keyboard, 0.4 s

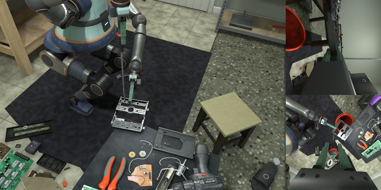R -59 490 761, 0 100 1, 29 1 -96, 30. L -27 851 762, -8 16 -98, -4 -99 -15, 20. Camera 865, 3 73 69, 100 -4 0

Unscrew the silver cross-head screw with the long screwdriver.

R> d1 f4 x9 L> x20
